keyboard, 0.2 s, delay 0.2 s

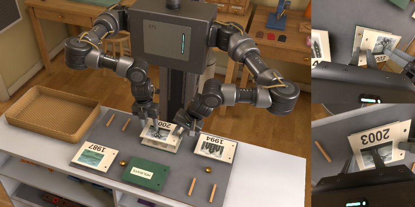R -32 985 970, 13 99 -5, 92 -14 -35, 49. L 86 986 926, -39 91 15, -85 -42 32, 21. Base. Camera 1053, 0 66 75, 100 1 0

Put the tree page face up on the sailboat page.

R> x1 L> f1 x1
